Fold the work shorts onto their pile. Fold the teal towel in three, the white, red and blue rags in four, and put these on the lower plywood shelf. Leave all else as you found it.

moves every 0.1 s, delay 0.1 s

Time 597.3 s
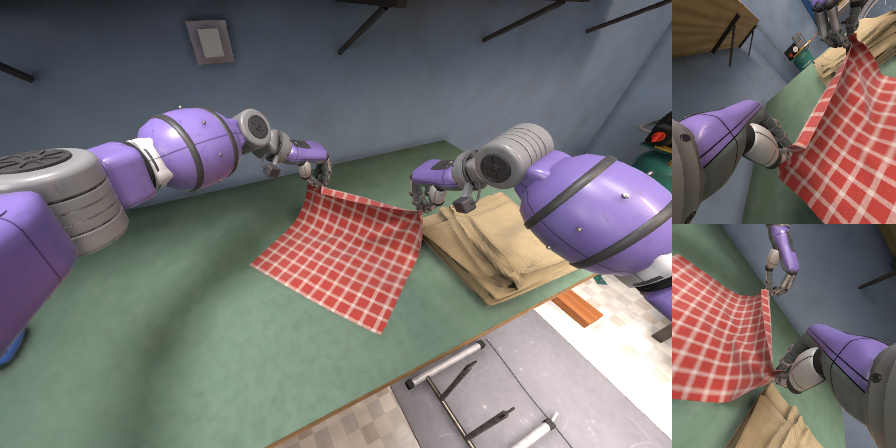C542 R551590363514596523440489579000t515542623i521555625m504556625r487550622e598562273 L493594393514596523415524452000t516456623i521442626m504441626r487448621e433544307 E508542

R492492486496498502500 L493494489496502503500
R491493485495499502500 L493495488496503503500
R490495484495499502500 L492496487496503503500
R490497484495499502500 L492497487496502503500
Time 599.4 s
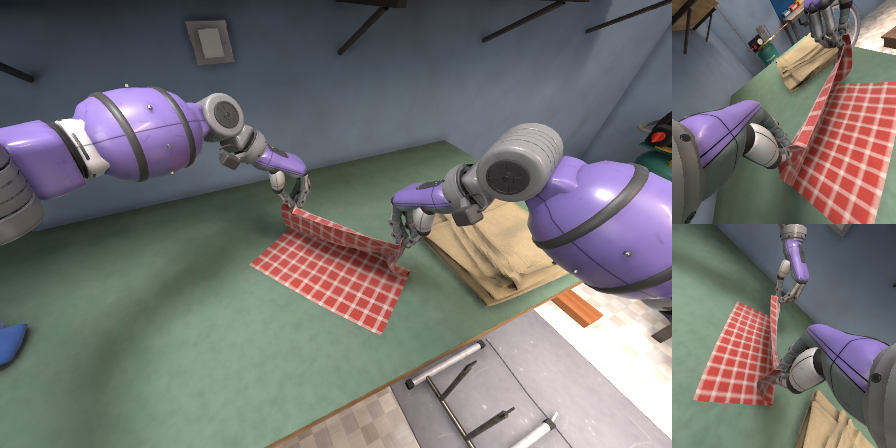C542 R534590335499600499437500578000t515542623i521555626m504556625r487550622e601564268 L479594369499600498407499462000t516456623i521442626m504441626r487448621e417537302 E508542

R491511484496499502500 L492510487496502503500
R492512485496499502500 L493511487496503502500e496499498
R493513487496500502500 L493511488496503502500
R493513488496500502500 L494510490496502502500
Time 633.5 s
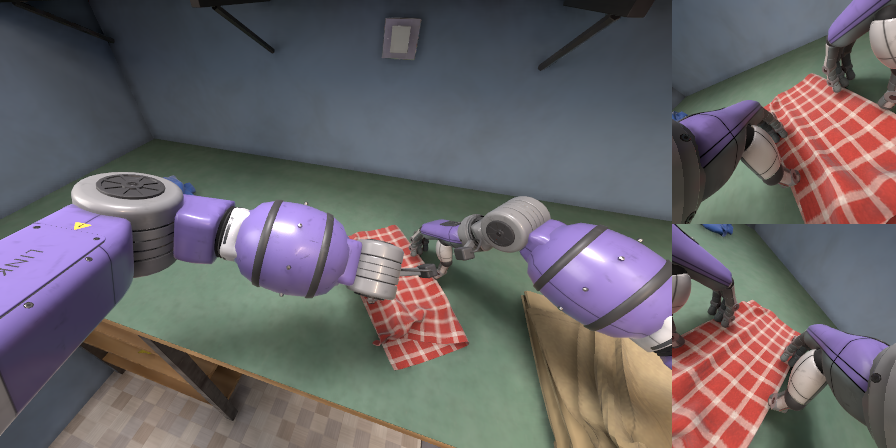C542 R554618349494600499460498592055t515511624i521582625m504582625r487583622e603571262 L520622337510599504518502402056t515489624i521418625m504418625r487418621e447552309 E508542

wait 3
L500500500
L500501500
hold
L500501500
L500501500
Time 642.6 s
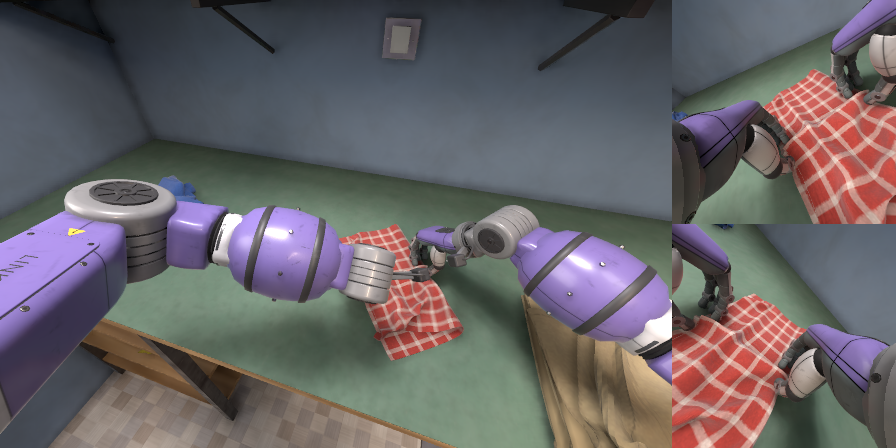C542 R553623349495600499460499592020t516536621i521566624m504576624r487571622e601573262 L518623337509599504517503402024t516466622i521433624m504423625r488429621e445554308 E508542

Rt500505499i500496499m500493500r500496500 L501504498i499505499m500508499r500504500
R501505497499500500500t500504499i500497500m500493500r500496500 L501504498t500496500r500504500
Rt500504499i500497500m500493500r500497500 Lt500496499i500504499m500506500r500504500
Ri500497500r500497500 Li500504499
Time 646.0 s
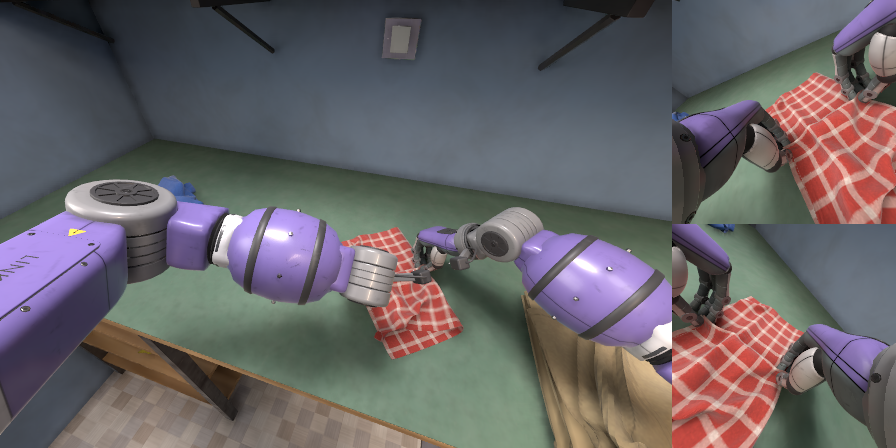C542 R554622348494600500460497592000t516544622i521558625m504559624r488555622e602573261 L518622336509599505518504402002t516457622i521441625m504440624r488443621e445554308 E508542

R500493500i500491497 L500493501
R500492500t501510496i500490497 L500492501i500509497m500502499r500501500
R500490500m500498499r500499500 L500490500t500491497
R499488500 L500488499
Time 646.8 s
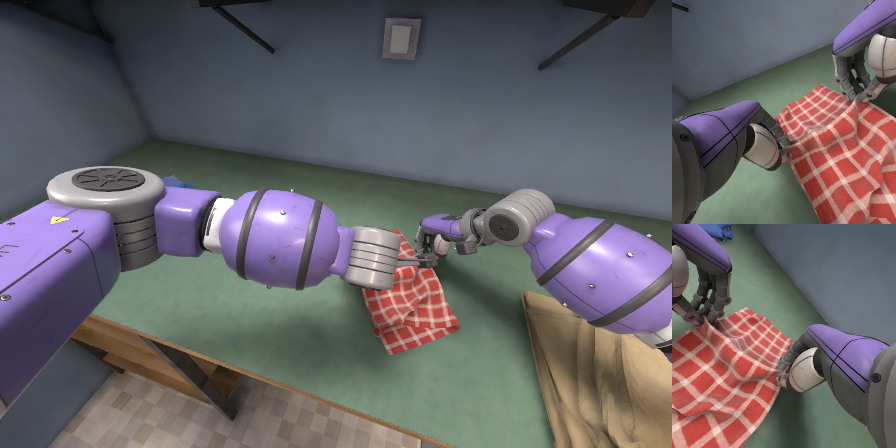C542 R553612348494600500460497592000t516543622i522558625m504558624r488554622e604569262 L518612337509599505518504402000t516456622i521441625m504442624r488444621e443549309 E508542

R500485500 L500485500e499490502
R500486500 L500487500
R500491500 L500491500
hold
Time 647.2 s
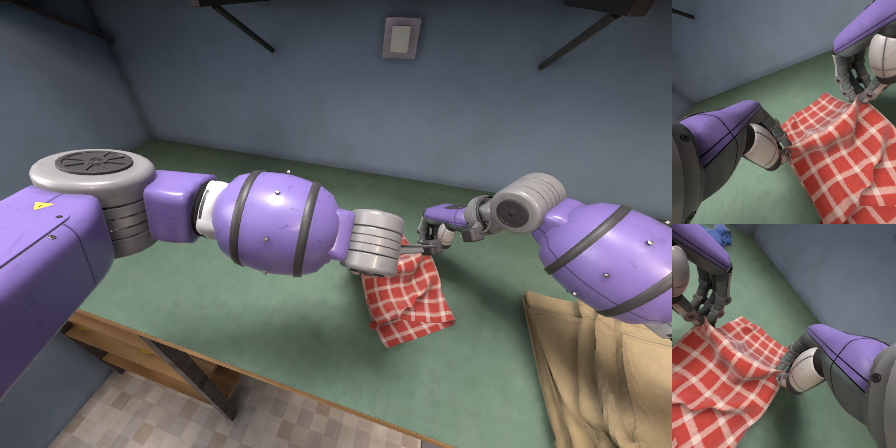C542 R553606348494600501460497592000t516543622i522558625m504558624r488554622e604567263 L518606337509599506518504402000t516456622i521441625m504442623r488445621e443546309 E508542

hold
R500500500
hold
R500497500 L501497500e499504498
R500491501501500500500e497497498 L501491500e497512494
R500484501e494494498 L500484501501500500500e496514490
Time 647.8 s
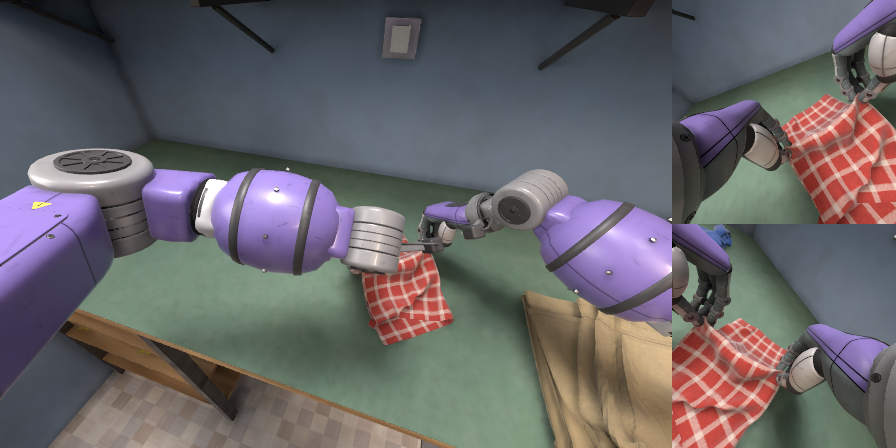C542 R553606349494600501460497592000t516543622i522558625m504558624r488554622e604567263 L518605337509599506518504402000t516456622i521441625m504442623r488445621e442548309 E508542

R500477500e493488497 L499478501e497511488
R500471501501500500500e493482498 L500472501e499505486
R500470501e493479498 L500470500501500500500e500500486
R500474500e493479498 L500474500e501494487
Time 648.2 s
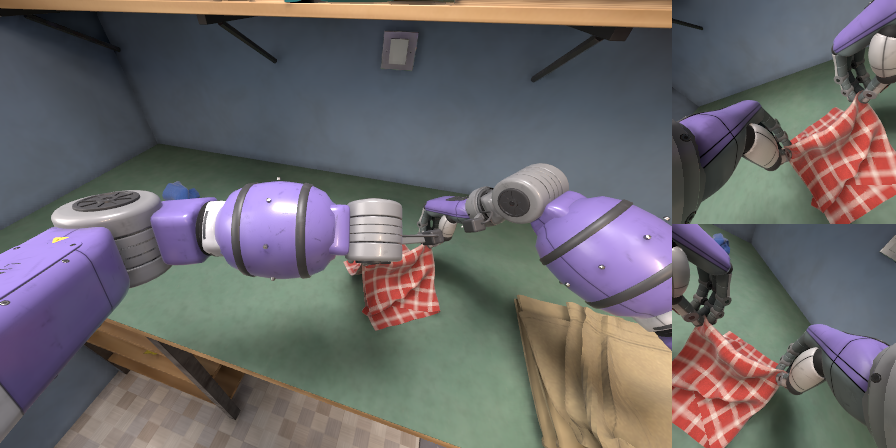C542 R554603352494600502460495592000t516543622i522558625m504558624r488554622e602569265 L518603340509599506517505402000t515456622i521441625m504442623r488445621e442559306 E508542

R500476500e493479497 L500478500e502491487
R500478500500500499500e493479496 L500479500e502489487
R500478500e492478496 L500479500501500499500e502489486
R500480500501500500500e492478495 L500480500e503488485
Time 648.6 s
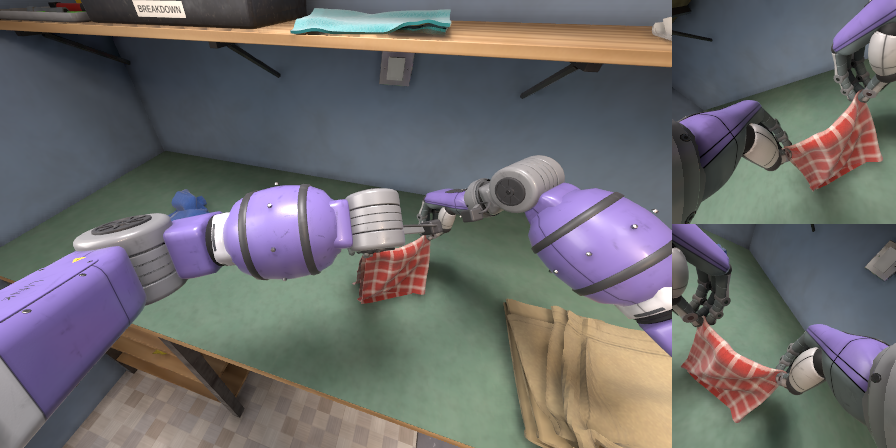C542 R555603357495600503460496592000t516543622i522558625m504558624r488554622e599570269 L519603345509599507518506402000t515456622i521441625m504442623r488445621e444565305 E508542

R500481500e491478494 L500480500e504488484
R499481499500500500500e489478495 L500481500e506489482
R500482499e487479495 L500482499e508492479
R500487499499500500500e484481494 L500487499499500500500e509494476
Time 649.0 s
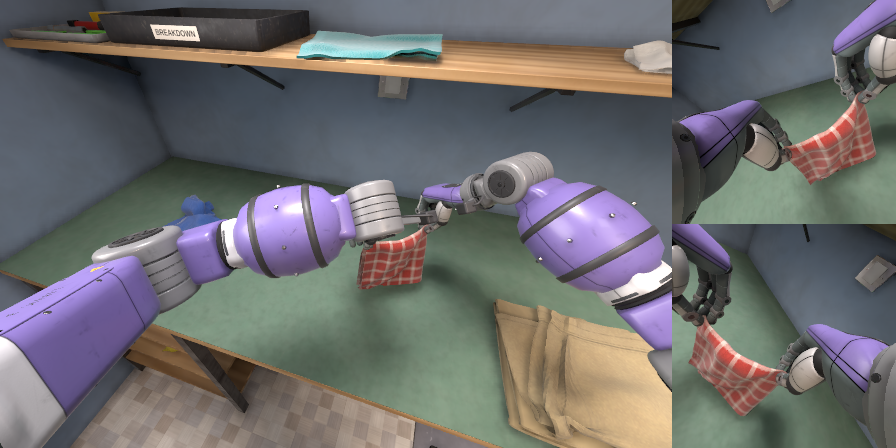C542 R556604363495600503460495592000t516543622i522558625m504558624r488554622e597572273 L520605351510599508518506402000t515456622i521441625m504442623r488445621e446570306 E508542

R500496499498500500500e482484494 L500495498498500500500e510498475
R499506499498500500500e487495496 L500504498498500501500e509506481
R499508498e494502498 L500507499e505509491
Le501507498
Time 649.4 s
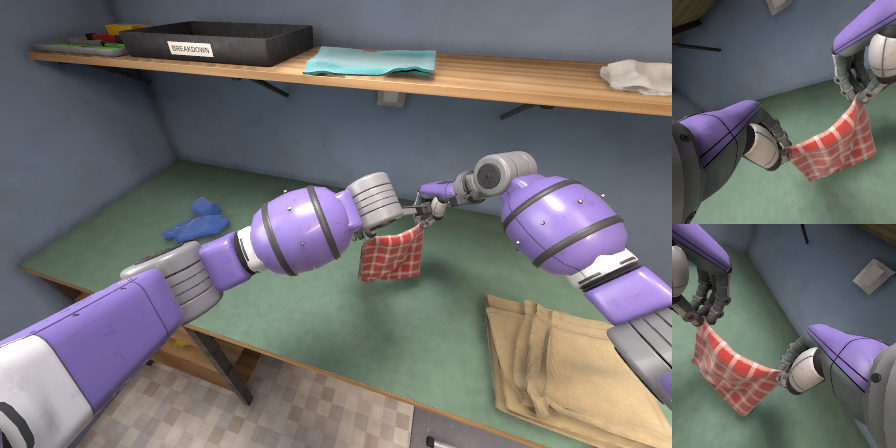C542 R557611371495600501460497592000t516543622i522558625m504558624r488554622e591574279 L521611359509599505517503402000t515456622i521441625m504442623r488445621e452579304 E508542

R501493502
R501496501500500500500
L500498500
hold
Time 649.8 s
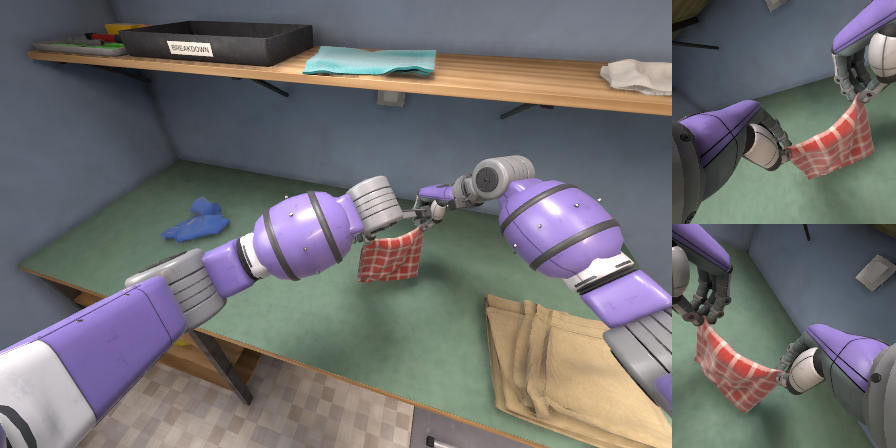C542 R557610370495600500460497592000t516543622i522558625m504558624r488554622e592573279 L521610359509599505517504402000t515456622i521441625m504442623r488445621e451578304 E508542

hold
hold
hold
R500499500
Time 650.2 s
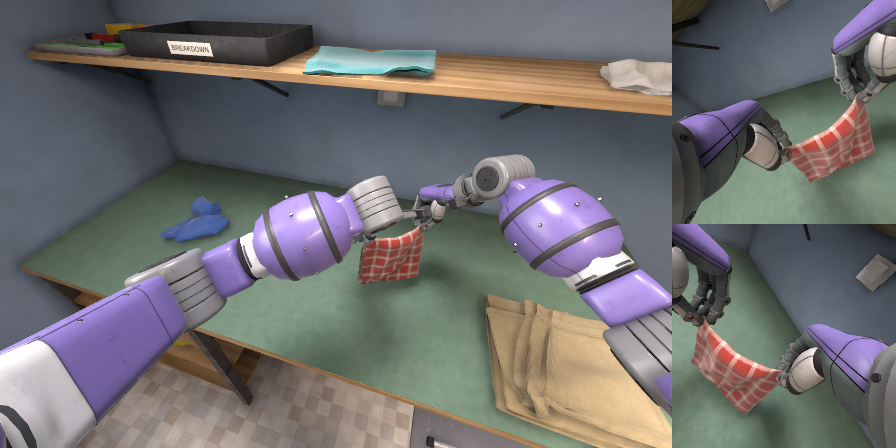C542 R557610370494600500460497592000t516543622i522558625m504558624r488554622e592573279 L521610358509599505518504402000t515456622i521441625m504442623r488445621e451578304 E508542

hold
hold
hold
hold
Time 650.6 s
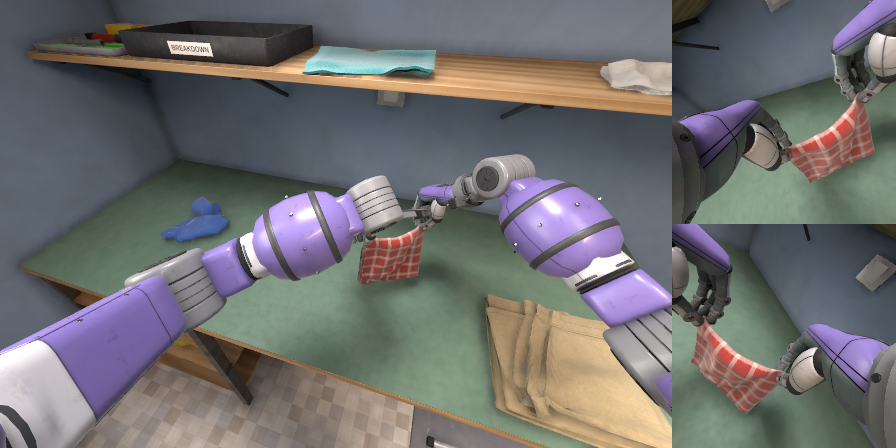C542 R557610370494600500460497592000t516543622i522558625m504558624r488554622e592573279 L521610358509599505518504402000t515456622i521441625m504442623r488445621e451578304 E508542

hold
hold
hold
hold
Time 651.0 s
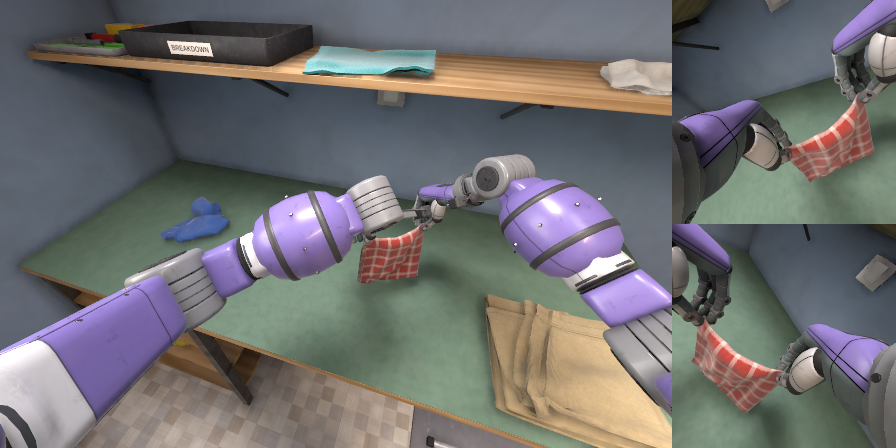C542 R557610370495600500460497592000t516543622i522558625m504558624r488554622e592573279 L521610358509599506518504402000t515456622i521441625m504442623r488445621e451578304 E508542

E486488
E459465
E428439
E408421
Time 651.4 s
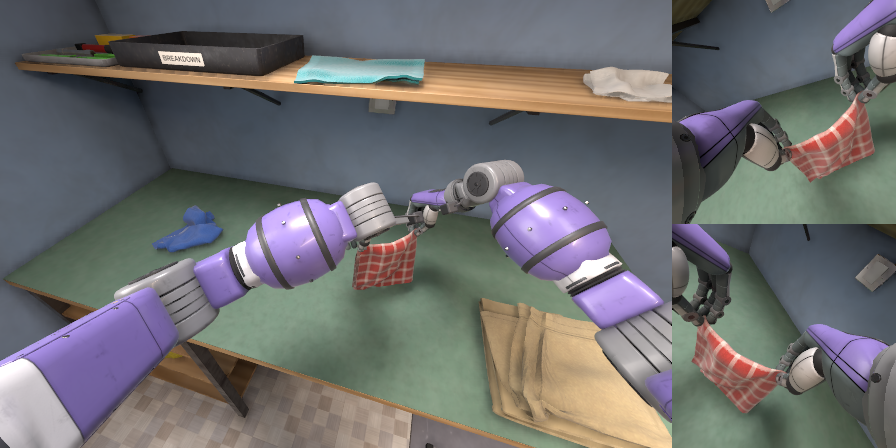C539 R549611373494600500455497589000t516543622i522558625m504558624r488554622e589574283 L514611359509599506523504403000t515456622i521441625m504442623r488445621e448579301 E505539

E407421
E428438
hold
hold
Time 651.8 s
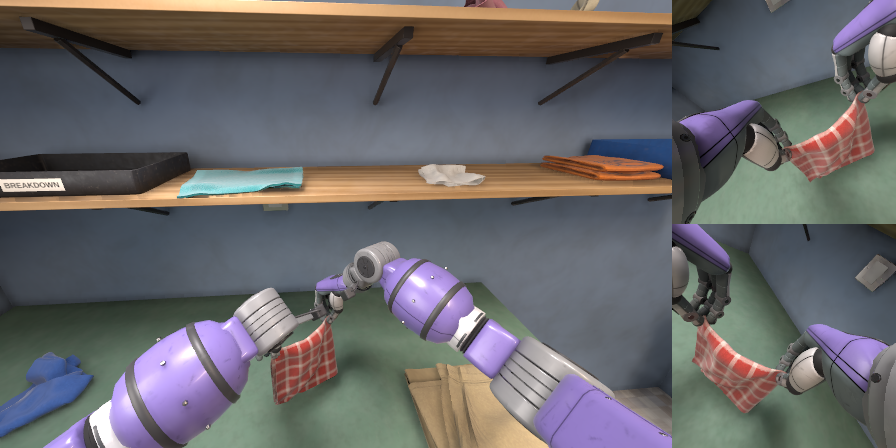C520 R491617379495600498424497565000t516543622i522558625m504558624r488554622e562581311 L464617353506599509558504419000t515456622i521441625m504442623r488445621e425586273 E482520

hold
hold
hold
hold
hold
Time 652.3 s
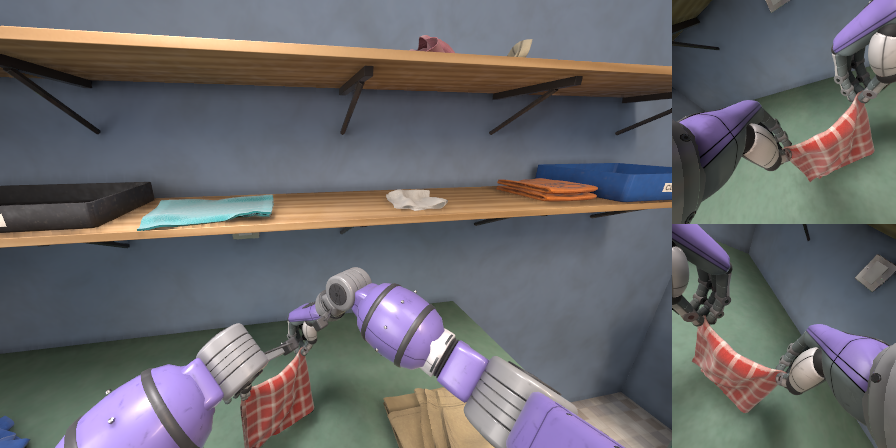C518 R486618378495600498422497562000t516543622i522558625m504558624r488554622e559582313 L460618351506599509561504421000t515456622i521441625m504442623r488445621e423587270 E480518

R500490496502502502500 L497490498502502501500
R500480491504504503500 L495480495503504503500
R500474489504505504500 L494473493504505504500
R499474489504505504500 L494474493504505504500
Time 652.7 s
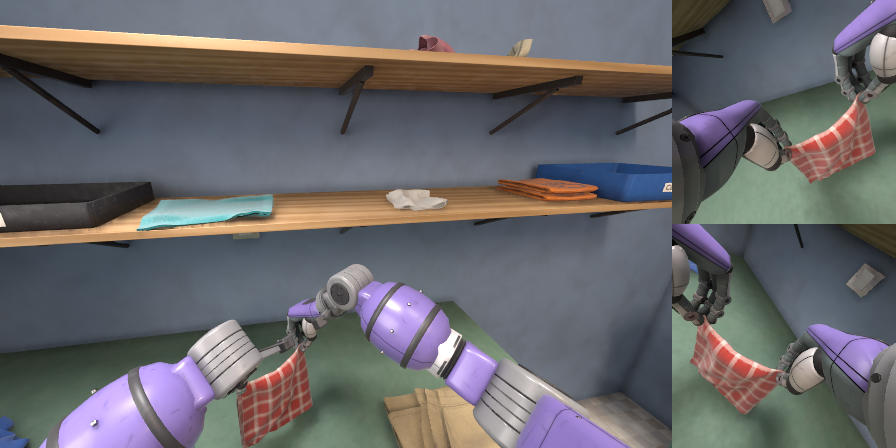C518 R486612376492600502425493565000t516543622i522558625m504558624r488554622e562582313 L458612350503599512558508419000t515456622i521441625m504442623r488445621e421586270 E480518

R499473490505505504500 L493473495504505504500
R499471489505506505500 L492470495504506504500
R499468488505506505500 L493468494505506505500e485485499
R499467488506506505500 L493467495505506505500
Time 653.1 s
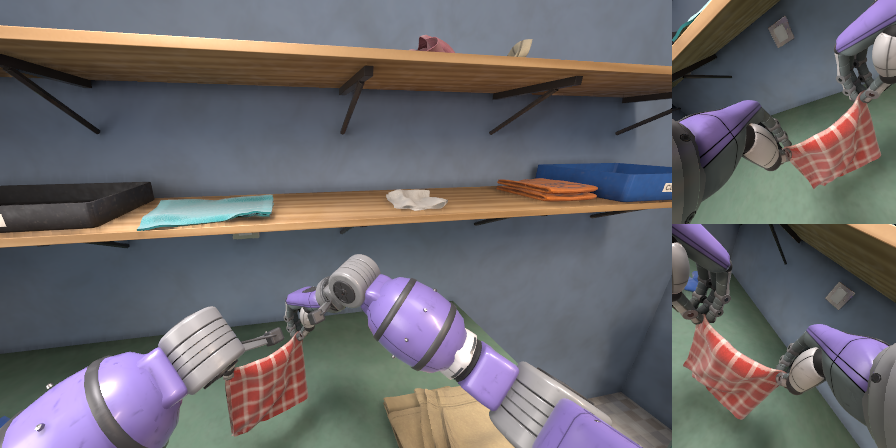C518 R485598371485598511432481571000t516544622i522558625m504558624r488554622e568582311 L455598347498598520549518415000t515456622i521441625m504442623r488445621e414580269 E480518

R498465489506506505500 L492465495506506505500
R497463489507506505500 L491463495507506505500
R497461488508506505500 L491461495508506505500
R497460488508506505500 L491460496508506505500
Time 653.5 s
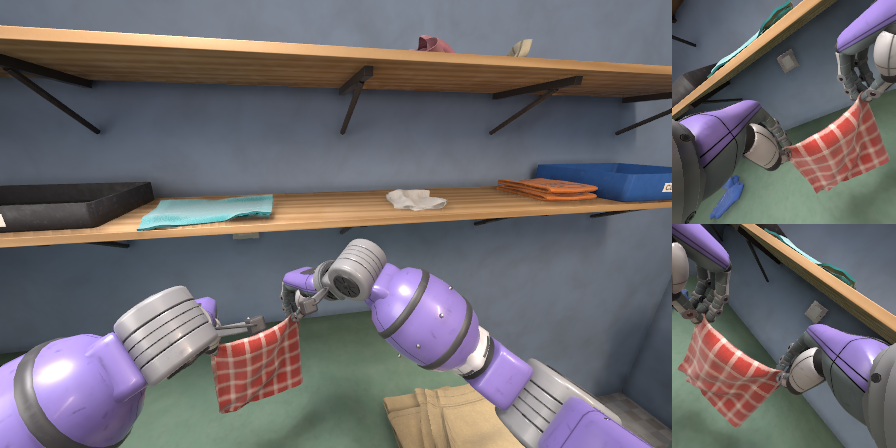C518 R484583367479595524441469574000t516544622i522558625m504558624r488554622e569581312 L451582346493595530540531414000t515456622i521441625m504442623r488445621e408574267 E480518

R496458488508506505500 L491458496509506505500e485481496
R496457489509506505500 L491458496509506506500e485480495
R497459489509506505500 L493459495508506506500e488482496
R498458489509505506500 L495457495508506505500e490482497
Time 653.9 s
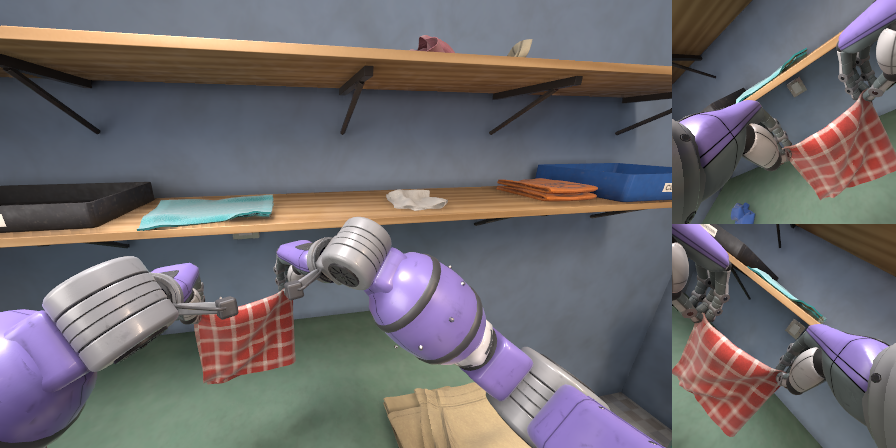C518 R482564362475589538450455574000t516544622i522558625m504558624r488554622e566577314 L447564344488589543529545415000t515456622i521441625m504442623r488445621e403566266 E480518

R499461491508504505500 L496460496508504504500e492484498
R500462492507503504500 L497462496508503504500e495484500
R500463492507502503500 L498464496508502504500e496485501
R500466493507501503500 L499465496508501503500
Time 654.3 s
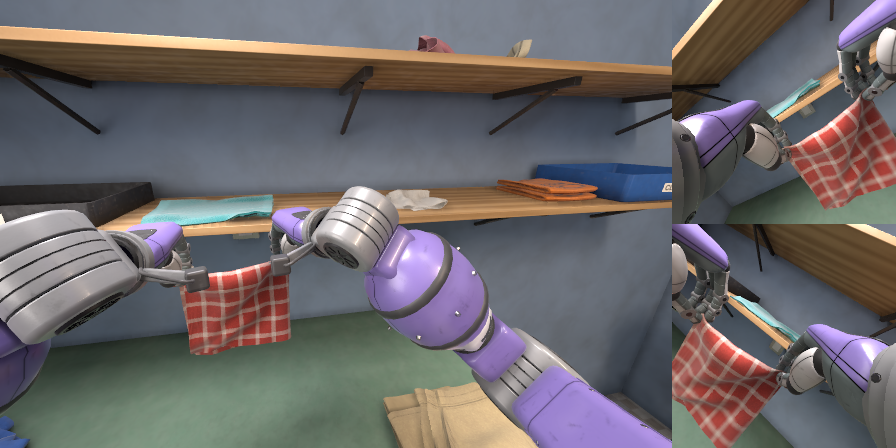C518 R481548359472583549457444571000t516544622i522558625m504558624r488554622e562572317 L446548343486583554522556420000t515456622i521441625m504442623r488445621e400559266 E480518

R500467494507501503500 L499466496507501503500
R500468494507502503500 L500469496506502503500
R500471494506501503500 L500471496506502503500
R500473495506501503500 L499473496506501503500
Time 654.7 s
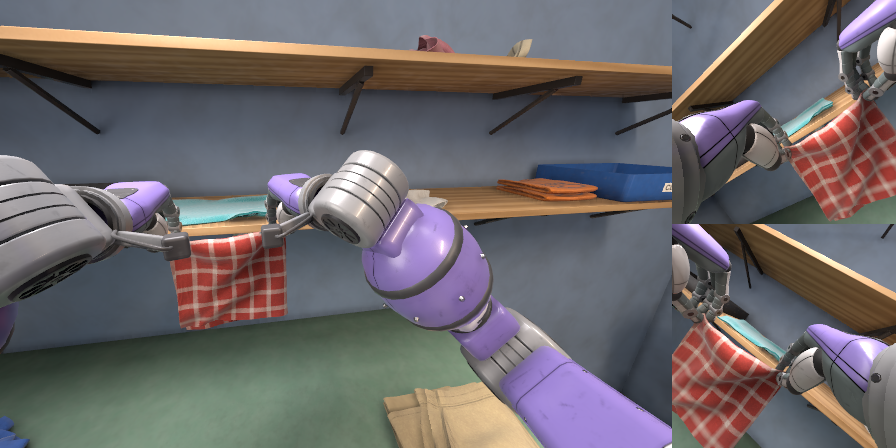C518 R481534357469576557461435565000t515544622i522558625m504558624r488554622e559566320 L445534341484576562517564426000t515456622i521441625m504442623r488445621e400554267 E480518

R501474496506501503500 L500474496506501503500
R501476496505501502500 L501477496505501502500
R500486498503501501500 L500486498
L500495500501500501500
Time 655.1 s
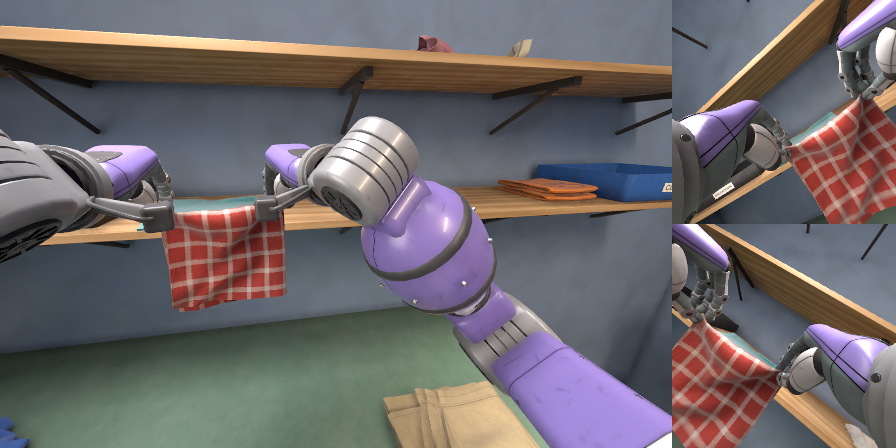C518 R482524355468571563464430561000t515544622i522558625m504558624r488554622e557563321 L445524340482572567515570430000t515456622i521441625m504442623r488445621e399551267 E480518

Le498497498
R500500500 L500500500
hold
hold
